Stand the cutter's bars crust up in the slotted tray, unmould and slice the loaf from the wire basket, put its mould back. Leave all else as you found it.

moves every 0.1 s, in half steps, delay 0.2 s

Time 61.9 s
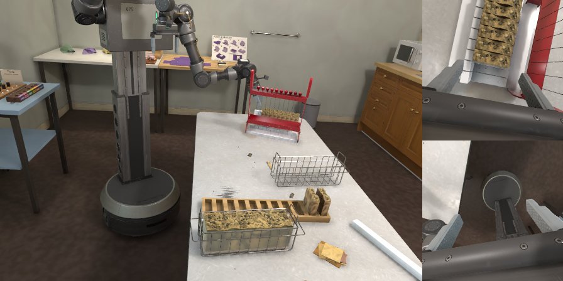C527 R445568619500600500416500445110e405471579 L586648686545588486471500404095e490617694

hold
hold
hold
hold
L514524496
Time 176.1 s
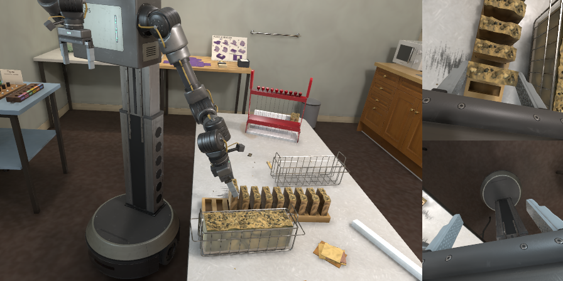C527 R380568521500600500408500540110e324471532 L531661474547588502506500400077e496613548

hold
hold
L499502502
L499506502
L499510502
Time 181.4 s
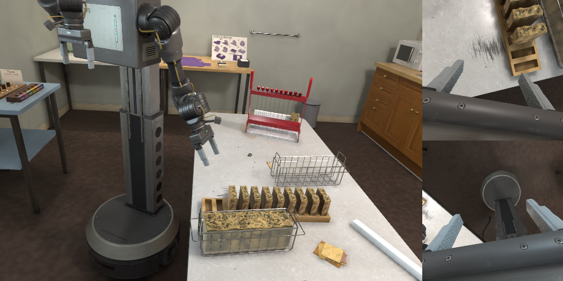C527 R379568521500600500408500540110e324471532 L509649505545587482462500407095e473616587

hold
hold
hold
B498500503
B492500511
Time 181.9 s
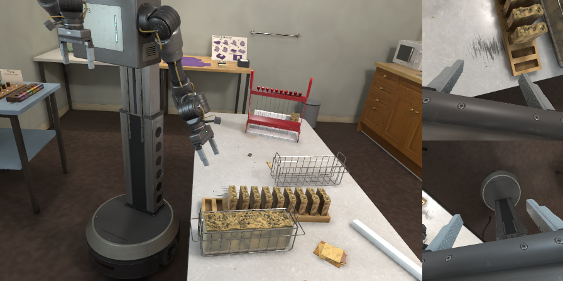C527 R380568521500600500408500540110e324471532 L509649505545587482462500407095e473616587

B483500524
L504500505 B473499538
B464498550
L506498510 B456498559
R503498506 B450497565
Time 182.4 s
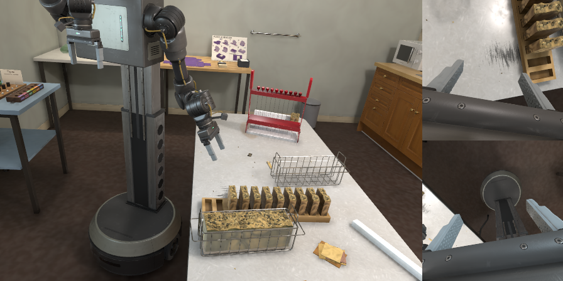C527 R391568528500600500405500530110e334471534 L521650526547587487472500404095e477616604

B445496573
B441496579
B441496579
R501498503 B440495580
L499500502 B441495579
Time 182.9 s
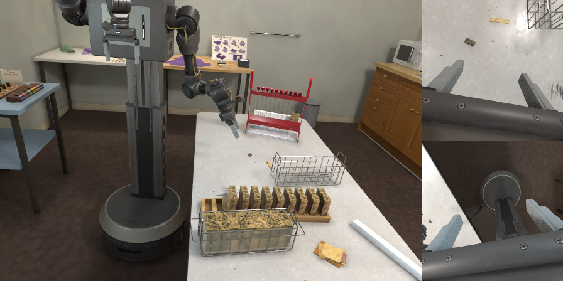C527 R417568556500600500400500505110e361471547 L544649588548587499498500400095e480616651

R497500501 B444496572
B449497566
B455497559
L497498496 B464498549
B471498537
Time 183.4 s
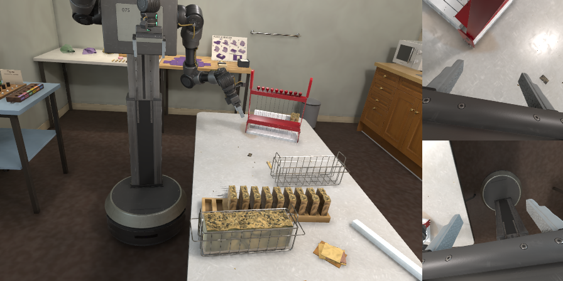C527 R435568589500600500402500479110e383471565 L549650652547587511523499403095e471616697

L499498493 B480499524
R499502493 B490499512
R497500494 L499498493
hold
hold
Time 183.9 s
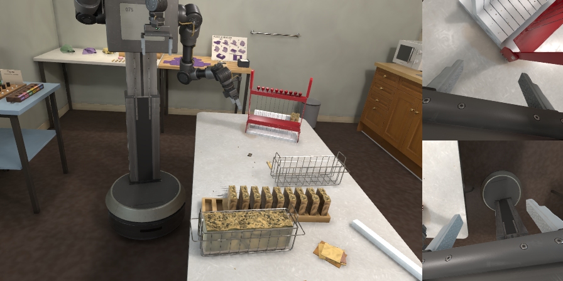C527 R438568600500600499404500471110e388471572 L547649672546587515531499405095e466616710

hold
hold
R500500504
hold
hold
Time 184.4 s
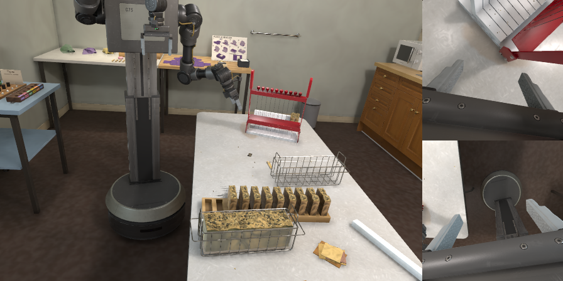C527 R438568600500600500404500471110e388471572 L547649672546587515531500405095e466616710

hold
hold
L521488541500492500500 B500500500
L545476581501484498500
L562470595502484496500
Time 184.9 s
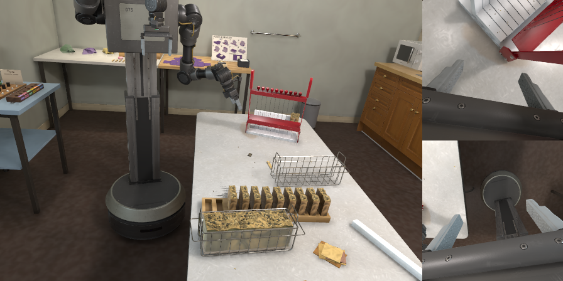C527 R438568599500600500404500471110e388471572 L549648674546587516533500405095e465616708

L577470580503494495500
L598474555503508495500
L614480529502520496500
L619484503502530496500
L622488484501536498500
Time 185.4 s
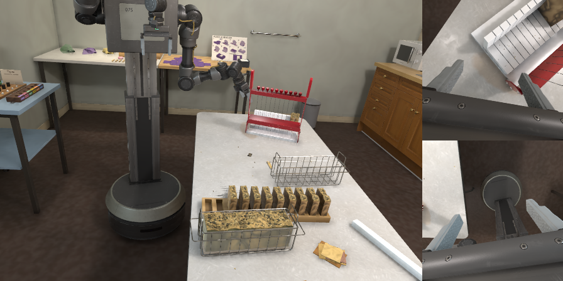C527 R438568599500600500404500471110e388471572 L572642690549586515530499405095e472622687

L619490473502538501500
L616490467501540503500
L614494466501540503500
L613498463501540503500
L612506460501538503500
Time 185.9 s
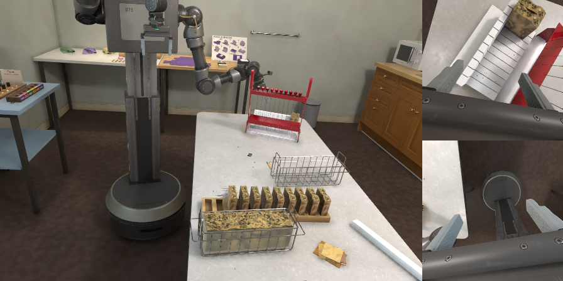C527 R438568599500600500404500471110e388471572 L599641684550587500500500400095e502619670

L612512460500536504500e605448534
L606530464501530503500
L597540468499522502500
L556532480499512502500
L523510492
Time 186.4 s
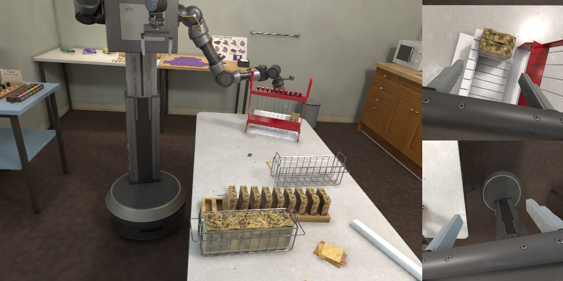C527 R438568599500600500404500471110e388471572 L628648674544589486471499404095e527606678

L501500498
hold
hold
L512526495
L525552491
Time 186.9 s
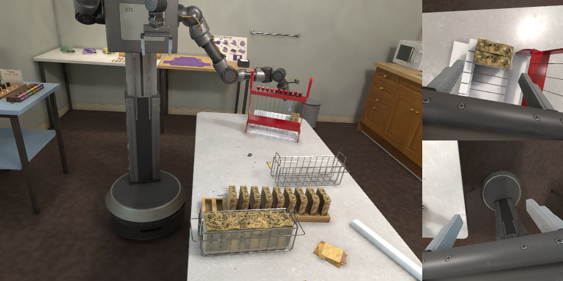C527 R438568599500600500404500471110e388471572 L629648674544588486470500405095e529604679

L531566489
L530560491
L516540495
L505514498
L500500500501500498500
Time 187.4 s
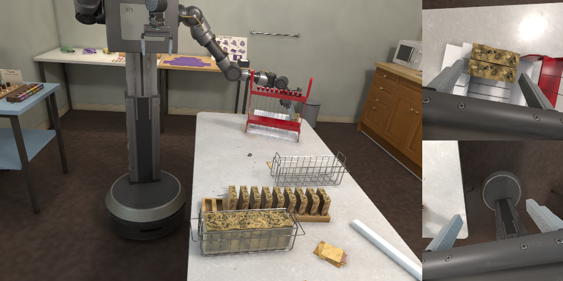C527 R438568599500600500404500471110e388471572 L635662671544589486470499404095e536598681

hold
hold
L500500500500500500470
hold
hold
hold
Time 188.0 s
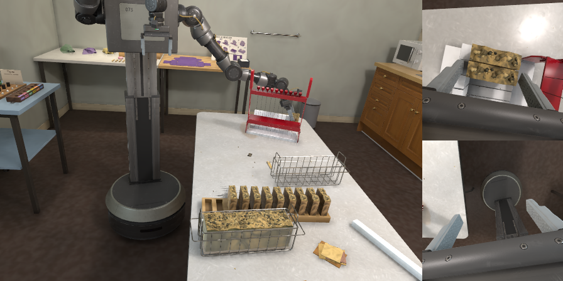C527 R438568599500600500404500471110e389471572 L635662671545588486470500404090e535599682

hold
hold
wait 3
L497462501
L492424502
L478398506
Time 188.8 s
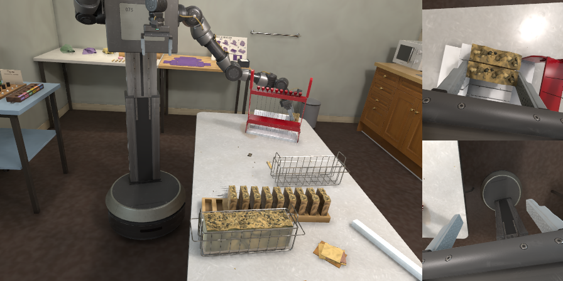C527 R438568599500600500404500471110e388471572 L635660671544588486470500405077e535599681

L458404511500496500500
L433422523498484499500
L410450531499474497500
L394476536499468497500
L391486537501464498500
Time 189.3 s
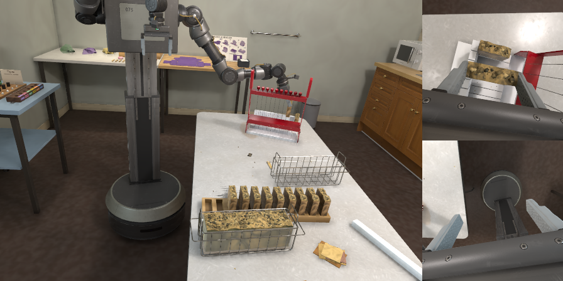C527 R438568599500600500404500471110e389471572 L620639676547588491482500402077e524608675

L389492538501460498500
L391496537501460498500
L389500538499462497500
L390502536499462497500
L384506533501462498500
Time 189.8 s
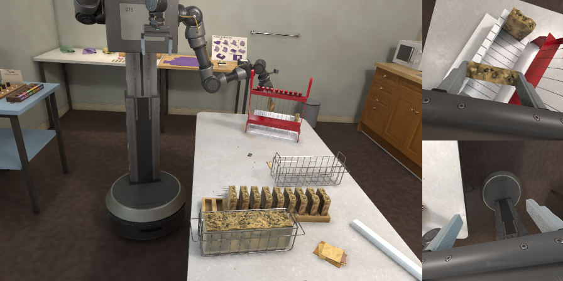C527 R438568599500600500404500471110e389471572 L596638685549587506511500401077e499619674

L385510529500462500500
L386516518499466502500e397502577
L388524506499470502500e404492582
L393536488499478502500e412482580
L396544474498488504500e422476574
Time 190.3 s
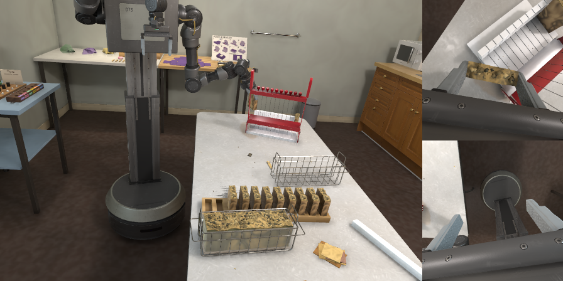C527 R438568599500600500404500471110e388471572 L568641691546587521541500409077e473621692

L399542459497502505500e431472569
L407536457497512505500
L439522470
L471512487
hold
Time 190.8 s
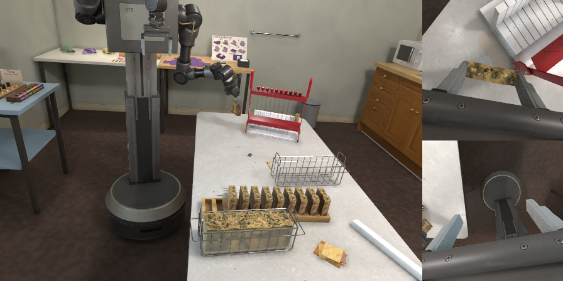C527 R438568599500600500404500471110e388471572 L545649683543588520541500409077e459614711

hold
L500498500
hold
hold
B502500497
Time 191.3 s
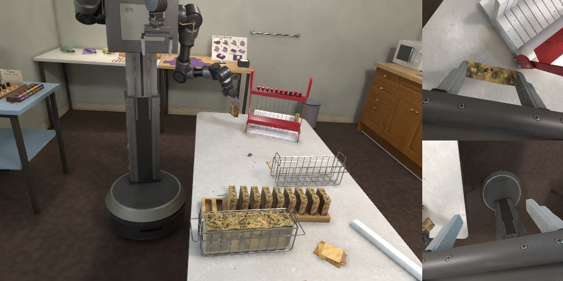C527 R438568599500600500404500471110e388471572 L545650682543588519541500409077e458614711

B507500489
B516500478
L501498494 B525499466
R499502490 L500498491 B533499455
L499498490 B540498445
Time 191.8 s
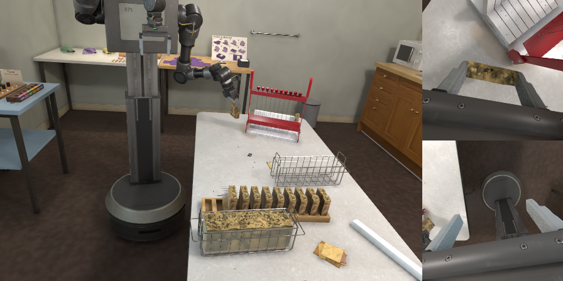C527 R435568591500600499402500478110e384471567 L547650665544588515534500406077e462614702

B546498437
R496500498 L497498496500502500500 B551497429
B555496423
L497498496 B556496421
B559496419
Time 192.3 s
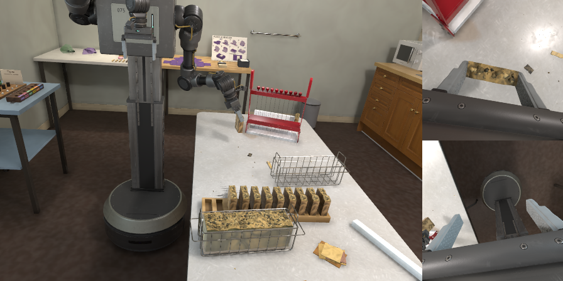C527 R421568563500600500400500500110e365471551 L547650611546588505512500401077e472615664

B558496420
B557496420
B552496426
B549496432
B544497440
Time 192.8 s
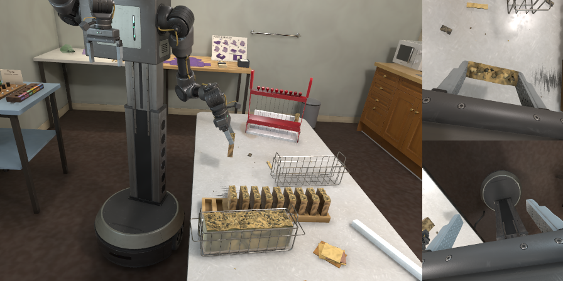C527 R393568533500600500404500528110e337471538 L528650544546588492483500401077e472615616

B537498452
B530498460
L503498504 B521499471
R503498506 L503498506 B512499484
R505498507 L504498509
